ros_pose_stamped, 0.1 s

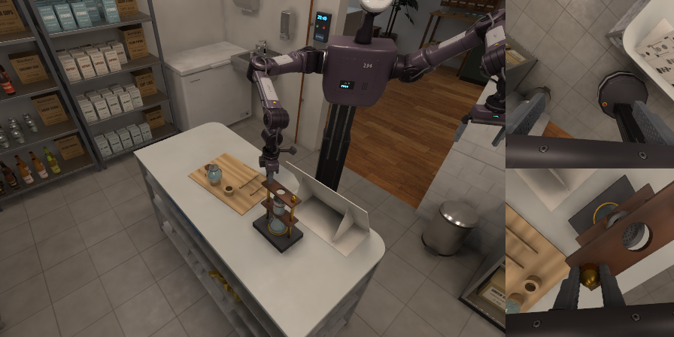R 571 -304 289, 1 -1 -100, 93 36 0, 24. L 482 395 534, 0 0 -100, 0 -100 0, 110. Base. Camera 1440 -170 1087, -74 -18 -65, -23 97 0
right_pose: {position: {x: 0.5708, y: -0.3038, z: 0.2889}, orientation: {x: 0.566, y: 0.824, z: -0.001, w: 0.005}}
right_gripper: {position: 0.0237}
left_pose: {position: {x: 0.4819, y: 0.3945, z: 0.5345}, orientation: {x: 1.000, y: 0.000, z: -0.001, w: 0.000}}
left_gripper: {position: 0.1100}
base: {forward: 0.0000, left: 0.0000, turn_left: 0.000}

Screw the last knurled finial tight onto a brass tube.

right_pose: {position: {x: 0.5700, y: -0.3038, z: 0.2873}, orientation: {x: 0.736, y: 0.677, z: 0.001, w: 0.005}}
right_gripper: {position: 0.0114}
left_pose: {position: {x: 0.4821, y: 0.3944, z: 0.5345}, orientation: {x: 1.000, y: 0.000, z: -0.001, w: -0.001}}
base: {forward: 0.0000, left: -0.0001, turn_left: 0.000}
